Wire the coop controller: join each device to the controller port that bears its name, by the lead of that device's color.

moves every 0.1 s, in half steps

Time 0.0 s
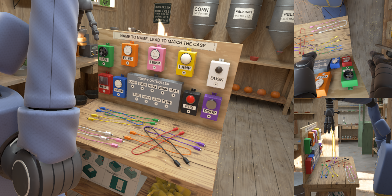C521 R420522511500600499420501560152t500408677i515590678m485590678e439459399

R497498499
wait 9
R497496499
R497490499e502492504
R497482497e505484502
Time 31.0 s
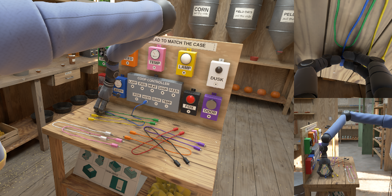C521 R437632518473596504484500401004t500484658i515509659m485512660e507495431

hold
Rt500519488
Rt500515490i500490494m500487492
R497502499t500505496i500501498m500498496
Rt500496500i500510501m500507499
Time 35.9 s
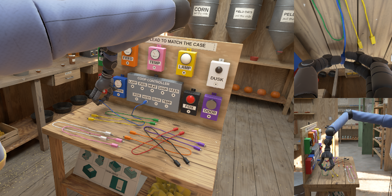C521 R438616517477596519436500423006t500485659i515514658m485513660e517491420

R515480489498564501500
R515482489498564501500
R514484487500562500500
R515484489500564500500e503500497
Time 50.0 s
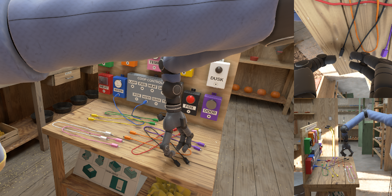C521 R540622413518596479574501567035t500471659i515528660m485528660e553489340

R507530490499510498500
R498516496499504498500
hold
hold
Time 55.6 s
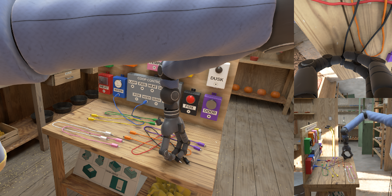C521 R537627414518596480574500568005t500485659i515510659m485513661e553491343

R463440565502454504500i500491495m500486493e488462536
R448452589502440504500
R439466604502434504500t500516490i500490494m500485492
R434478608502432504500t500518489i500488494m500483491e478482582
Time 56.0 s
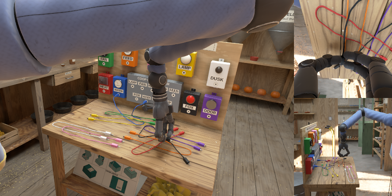C521 R526616436522597491533501594004t500485659i515510659m485513661e549484355

R431484605501432502500t500519487i500487492m500482489e477484580
R426482605503430501500t500520486i500486492m500481489e476488574
R426484603503430503500e474490569
R425482601503432501500e473492567
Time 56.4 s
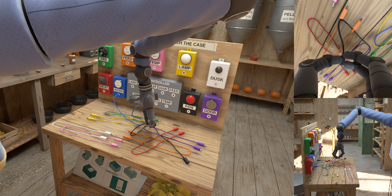C521 R510613459522597503480501598004t500485659i515510659m485513661e543479374

R422482600504434500500e472494565
R420484599504434500500e469494564
R420486599504434500500e467494563
R422486600504434500500
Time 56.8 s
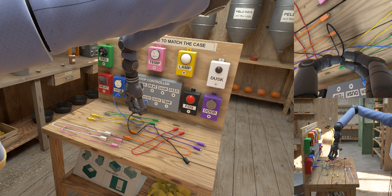C521 R492610483517597515434500575004t500485659i515510659m485513661e535476390

R433490604504436498500
R447496607504442498500e466510561
R470502599504454498500e472512550
R492504585504468498500e480516538
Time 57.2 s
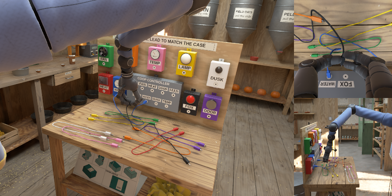C521 R483611505511597522410500543004t500485659i515510659m485513661e526477404

R505506561504482500500e487518525
R511506539504490500500
R510502517
R502498504t500518488i500488493m500483490
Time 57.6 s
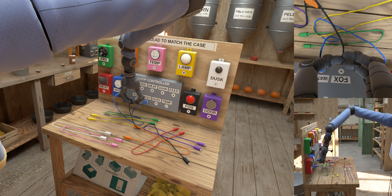C521 R485612513509597524407500537004t500485659i515510659m485513661e524479408

Rt500515490i500490494m500485492
hold
hold
hold
R499498498
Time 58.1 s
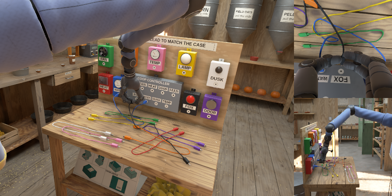C521 R484612513509597524407499537004t500485659i515510659m485513661e524479408

R498498496
hold
hold
hold
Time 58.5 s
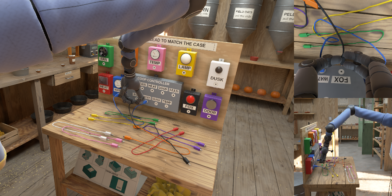C521 R484612513509597524407499537004t500485659i515510659m485513661e524479407

R501494508
R504490514499498498500
R505492515
R504496514
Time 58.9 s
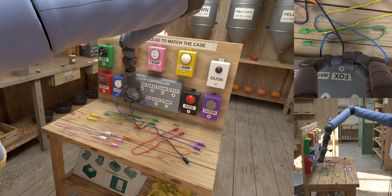C521 R486611516510597524407500536004t500485659i515510659m485513661e523479409

R503498512
R501496508
R501496506
R501496506
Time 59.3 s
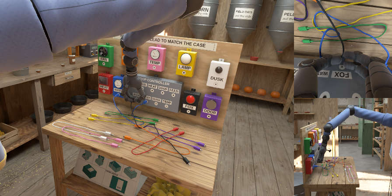C521 R487611517509597524407500536004t500485659i515510659m485513661e523479410

hold
Rt500517489i500488493m500483491
Rt500519488i500487493m500482490
Rt500520486i500486491m500481489
R500496504
R501496506
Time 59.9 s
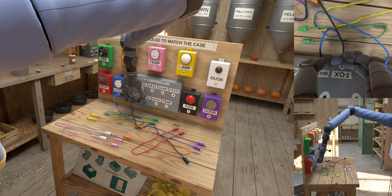C521 R487611517510597524407500536004t500485659i515510660m485513661e523480410

R501496508
hold
hold
hold
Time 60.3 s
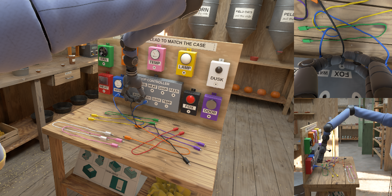C521 R487611518510597524407500536004t500485659i515510660m485513661e523480410

hold
hold
R500500504
R499500498
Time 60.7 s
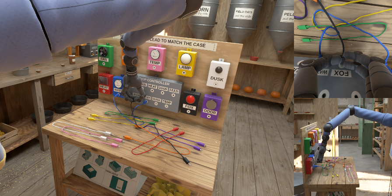C521 R487611518510597524407500536004t500485659i515510660m485513661e522480410

R499496498
R500496500500498500500
R501496502502498499500
hold
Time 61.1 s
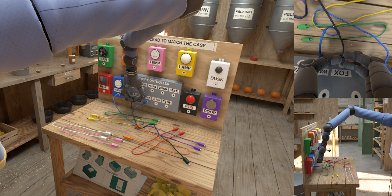C521 R487611518510596525406500535004t500485659i515510660m485513661e523479410

R500496504500498500500
hold
R500496504499498498500
R500496504497498499500
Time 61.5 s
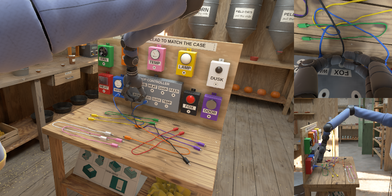C521 R487610519509596525406501533004t500485659i515510660m485513661e523479410

R501496506
R501498506498500501500
R501498506
R500496504498498501500
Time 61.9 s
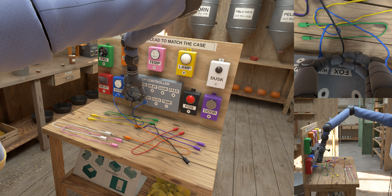C521 R487610519509597523406501533004t500485659i515510660m485513661e522479411

hold
R501498506
hold
R501498508
R501496508
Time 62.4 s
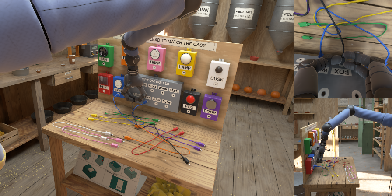C521 R487610519508597523405500532004t500485659i515510660m485513661e522480411

R501496506500502500500
R497498499500500500500
hold
hold
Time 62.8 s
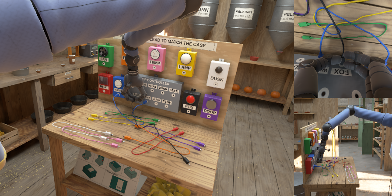C521 R487610519508597523405500532004t500485659i515510660m485513661e522480411

hold
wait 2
R499498503
R501498506
R502498510
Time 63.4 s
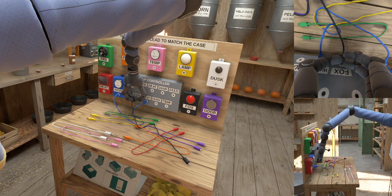C521 R487610519508597523405500532004t500485659i515510660m485513661e522480411

R503498512
R505498515
R506498517
R505498515
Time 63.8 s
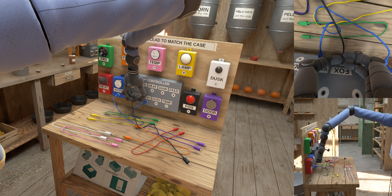C521 R488610520508597522405500532004t500485659i515511660m485513661e522480412

hold
hold
hold
R501496508
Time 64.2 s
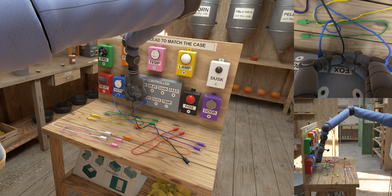C521 R488610521508597523405500532004t500485659i515511660m485513661e521480412

hold
R502496510
R503496512
R504496514
hold
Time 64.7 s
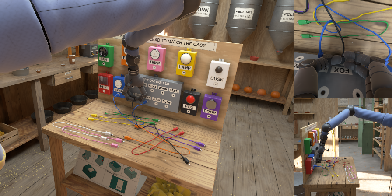C521 R488610521508597522405500532004t500485659i515511660m485513661e521481412

R504496514
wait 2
R501496506t500519487i500486491m500481489
R498496501t500510493i500495495m500491493
R497496499t500496498i500509499m500506498
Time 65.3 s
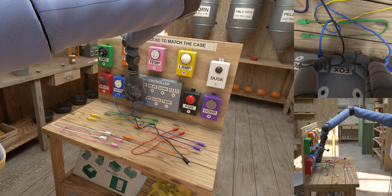C521 R488611521508597523405500532005t500485659i515511660m485513661e522480412

Rt500487500i500514500m500514499
Rt500484500i500517501m500516499
Rt500488501i500513501m500515500
R493490490500502500500t500496500i500506500m500509500
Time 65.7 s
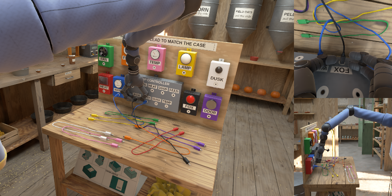C521 R488610521508597523405500532030t500472658i515525660m485525660e522480412

R492484482500506500500i500501500m500501500
R496474467500514500500
R503468453500524500500m500497500e513480475
R520464443500538500500e515478469
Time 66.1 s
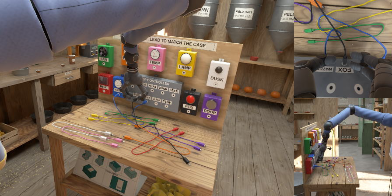C521 R488606516510597522408500540036t500471658i515528660m485529659e524477407

R538466439499552498500m500499501e519486465
R550480440500560500500e521500469
R554500445500564500500e517510479
R554520450499564498500e514524492
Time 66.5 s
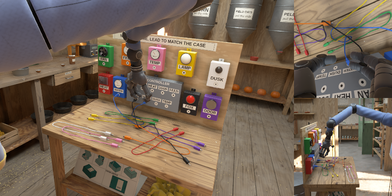C521 R499602501519597517436499577035t500471658i515528660m485528660e529475399

R549538452498564496500e513534499
R548558455499564498500e510544507
R546568460501560497500
R537570470500548496500
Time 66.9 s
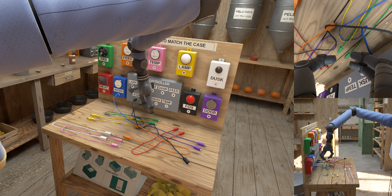C521 R511614491526596506480499598035t500471658i515528660m485528660e532483399

R524566485499534498500
R512550497499518498500
R503534501499508498500e496526515
R498516501e496514511
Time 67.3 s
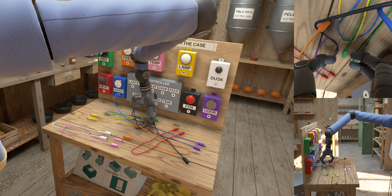C521 R515626490527596501497500600035t500471658i515528660m485528660e531492402

Re498508505
hold
hold
R494502505t500504500i500496500m500495500
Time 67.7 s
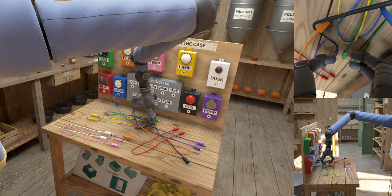C521 R515627489528596501497500600035t500471658i515528660m485528660e531492403

R490508511t500510500i500495500
R491510509t500504500i500495500m500495500
R495508502t500503500i500495500m500495500
R497506499t500501500i500495500m500495500
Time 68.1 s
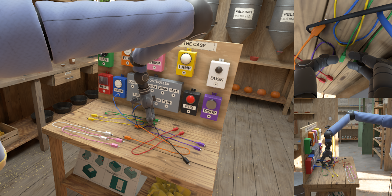C521 R514629491528596500497500600023t500477659i515522660m485522660e530494405

R497506499i500496500
R497508499t500503500
R497508499t500500499m500498499
R497506499t500504498i500496499m500495498
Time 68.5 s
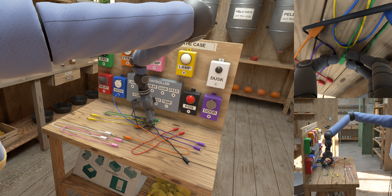C521 R514632491528596500497500600017t500479658i515519660m485518660e530496405

R496504500t500500499i500499500m500499500
Rt500504499i500497499m500497499
Rt500500502i500502502m500502501
hold
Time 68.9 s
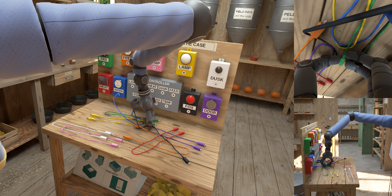C521 R514632491528596501497500600012t500481657i515516658m485516659e530496405

hold
R499502498t500500501m500500501
R498504496t500505500i500497501m500495500
hold
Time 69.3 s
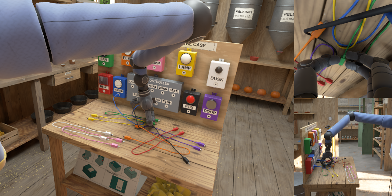C521 R514632491527596501497500600012t500482658i515516659m485516660e530496405

R498506496t500501500m500495499
R497506497502500499500i500501501m500499500
Rt500506496i500496499m500494497
Rt500514492i500491496m500489494
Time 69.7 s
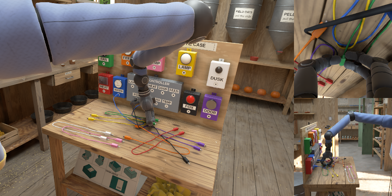C521 R514632491527596501497499600008t500484658i515515658m485514660e531496405

Rt500518489i500486494m500485491
R497504499t500518489
Rm500484491
Rt500518489
